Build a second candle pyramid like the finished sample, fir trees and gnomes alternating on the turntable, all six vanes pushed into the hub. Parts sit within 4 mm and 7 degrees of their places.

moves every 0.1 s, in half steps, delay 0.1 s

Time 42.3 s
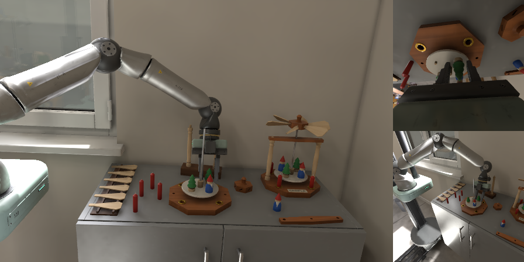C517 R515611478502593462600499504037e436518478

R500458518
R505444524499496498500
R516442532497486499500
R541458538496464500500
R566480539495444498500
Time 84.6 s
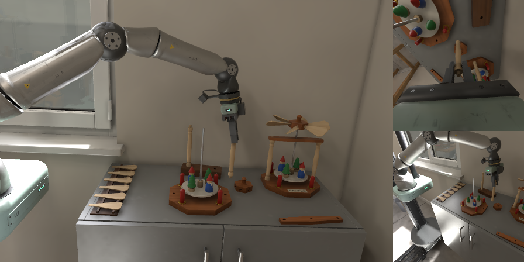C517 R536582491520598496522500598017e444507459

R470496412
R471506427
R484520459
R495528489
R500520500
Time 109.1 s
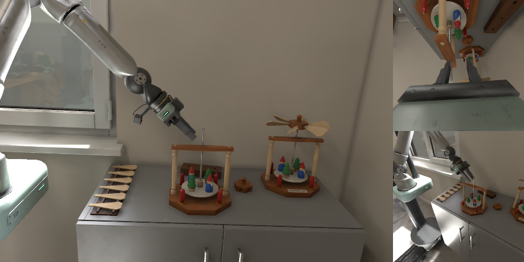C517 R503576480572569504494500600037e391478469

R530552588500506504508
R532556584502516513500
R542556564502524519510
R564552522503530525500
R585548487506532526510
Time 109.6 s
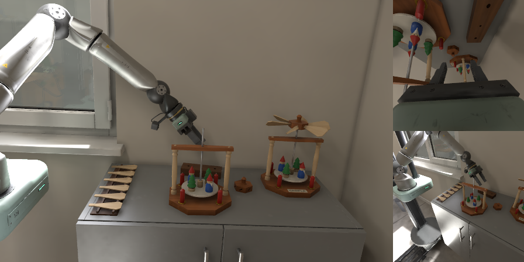C517 R512591503566575496506500600055e399499489

R593546472508532525500
R589546472508530525508
R587546473507528523500
R574544477504522518500
R545540487503510510500
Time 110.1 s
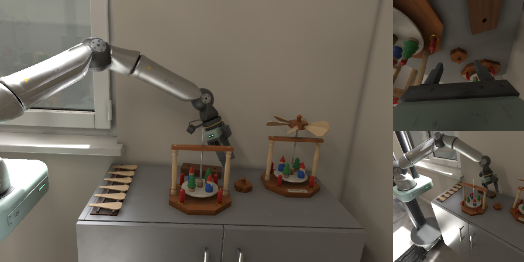C517 R536604498542589484536499593073e429520486

R520530495
R506514499502500499500
R503502501
hold
hold
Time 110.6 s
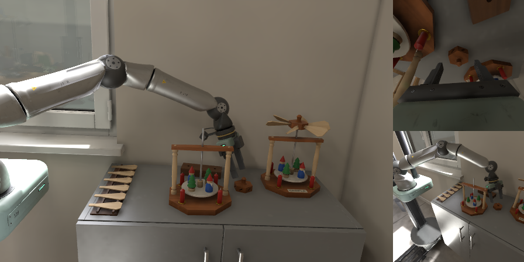C517 R542611495537591484541500591073e438529482

hold
R505514497
R511528495
R516540492
R518544491
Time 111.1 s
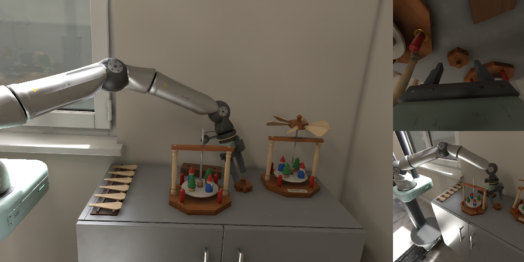C517 R544615495537591484540500591073e439532482

R516538492
R511526495
R505514497
R504508500
hold
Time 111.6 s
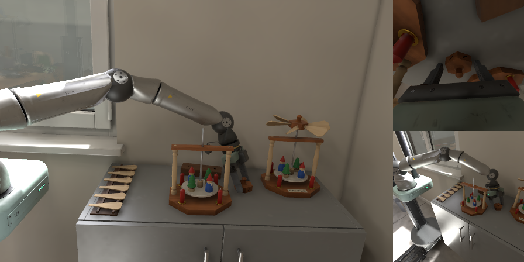C517 R547623493537591484541500591073e443539480

hold
R500500500500500500460
R500500500500500500460
R500500500500500500460
R498500501500500500490
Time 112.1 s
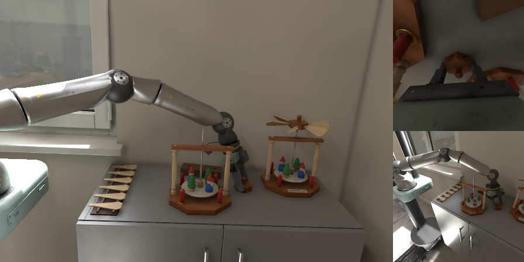C517 R547623493537591484541500591055e444539480

R500496500500500500490
R500482500500500500490
R499466498
R491444495
R485426492500502500500
R476412487
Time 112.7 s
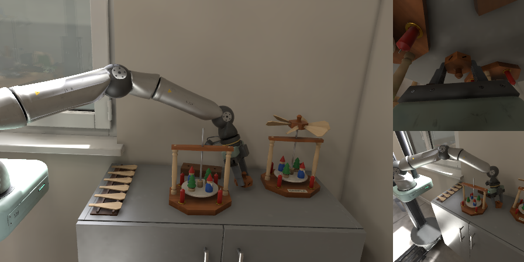C517 R547616493537591484540500591056e442534480

R472408485498502501500
R472404483498502501500e462434503
R472406483
R471406485500502500500
R470404484
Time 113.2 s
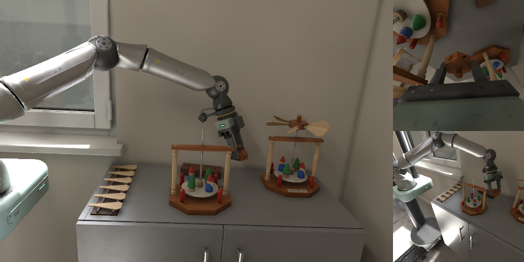C517 R539590489537591483542500591056e432514480

R472404483500502500500
R472406483498504501500
R466408481
R458416478500502500500
R439440465
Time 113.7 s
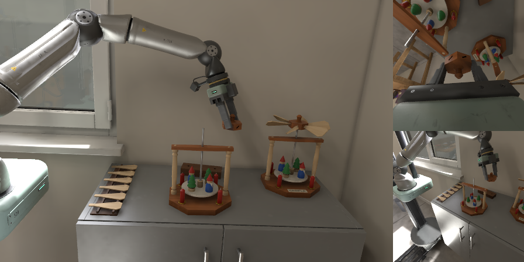C517 R531564484537591482544500590056e422498476

R423470457500502500500
R421496456e428450484
R429516459498502501500
R456530475
R485532492
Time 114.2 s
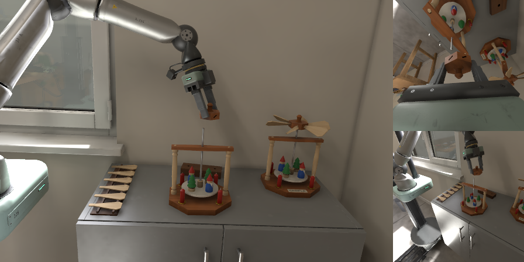C517 R512557473537591482545500589056e403483470

R498522501
hold
hold
hold
hold
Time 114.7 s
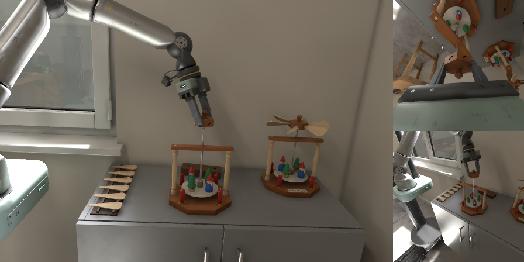C517 R510562472537591481545500589056e402482471

R500500500
R500504500
R500508500
R502510499
R502510499
R500512500
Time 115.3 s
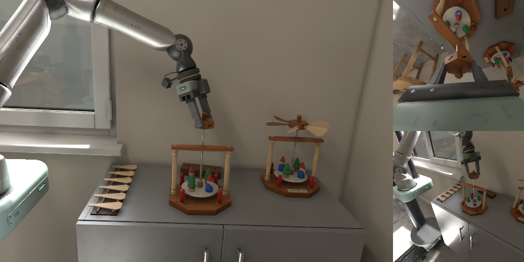C517 R510563472537591481545500589056e403483471

R500512500
R500512500
R500500500500500500500
hold
hold
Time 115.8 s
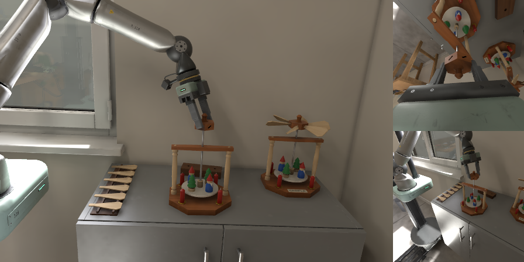C517 R510564472537591481545500589056e403483471

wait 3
R500500500501500502500
R500492500
R500484500
R498486501
hold
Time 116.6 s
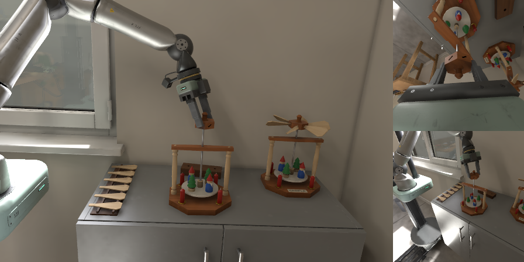C517 R510563472536591482545500589056e403483470

hold
hold
R500502500
R501508497
R501512497
R500512500
